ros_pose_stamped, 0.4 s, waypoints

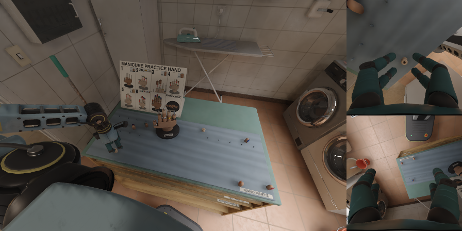R 333 -240 456, 0 0 -100, 0 100 0, 112, tips 19 -66 131, 19 66 131, -19 66 131, -19 -66 131. L 252 430 71, 1 0 -100, -55 -83 0, 32, tips 19 24 131, 19 -24 131, -19 -24 131, -19 24 131. Base. Head 29 49. Camera 120 38 633, 58 31 -75, 48 -88 0
right_pose: {position: {x: 0.3334, y: -0.2402, z: 0.4560}, orientation: {x: 0.000, y: -1.000, z: 0.000, w: 0.001}}
right_gripper: {position: 0.1117}
right_thumb: {thumb_x: 0.0186, thumb_y: -0.0659, thumb_z: 0.1312}
right_index: {index_x: 0.0186, index_y: 0.0657, index_z: 0.1312}
right_middle: {middle_x: -0.0186, middle_y: 0.0657, middle_z: 0.1312}
right_ring: {ring_x: -0.0186, ring_y: -0.0657, ring_z: 0.1312}
left_pose: {position: {x: 0.2524, y: 0.4296, z: 0.0713}, orientation: {x: -0.958, y: 0.288, z: -0.003, w: 0.001}}
left_gripper: {position: 0.0324}
left_thumb: {thumb_x: 0.0186, thumb_y: 0.0241, thumb_z: 0.1313}
left_index: {index_x: 0.0186, index_y: -0.0245, index_z: 0.1313}
left_middle: {middle_x: -0.0186, middle_y: -0.0245, middle_z: 0.1314}
left_ring: {ring_x: -0.0186, ring_y: 0.0241, ring_z: 0.1312}
base: {forward: 0.0000, left: 0.0000, turn_left: 0.000}
head: {pan: 0.499, tilt: 0.853}

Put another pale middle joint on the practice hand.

right_pose: {position: {x: 0.3335, y: -0.2401, z: 0.4559}, orientation: {x: 0.000, y: -1.000, z: -0.001, w: 0.001}}
left_pose: {position: {x: 0.2527, y: 0.4283, z: 0.0280}, orientation: {x: -0.958, y: 0.288, z: -0.002, w: -0.001}}
left_gripper: {position: 0.0325}
left_index: {index_x: 0.0186, index_y: -0.0248, index_z: 0.1313}
left_middle: {middle_x: -0.0186, middle_y: -0.0251, middle_z: 0.1317}
left_ring: {ring_x: -0.0186, ring_y: 0.0240, ring_z: 0.1312}
base: {forward: -0.0001, left: -0.0001, turn_left: 0.000}
